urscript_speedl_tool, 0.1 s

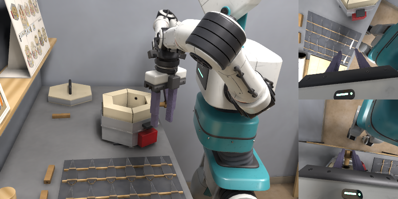R 117 493 1100, 21 98 4, 18 0 -98, 27. L 69 416 796, 0 100 0, 77 0 64, 53. Base. Camera 1493, 3 40 92, 100 -7 0

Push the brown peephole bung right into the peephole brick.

speedl(in_tool([-0.020, -0.005, -0.013, 0.00, 0.00, 0.00]), a=5) # right
rq_move(202) # right
speedl(in_tool([0.000, 0.000, 0.000, 0.00, 0.00, 0.00]), a=5) # left
rq_move(150) # left
set_base([0.000, 0.000, 0.00])
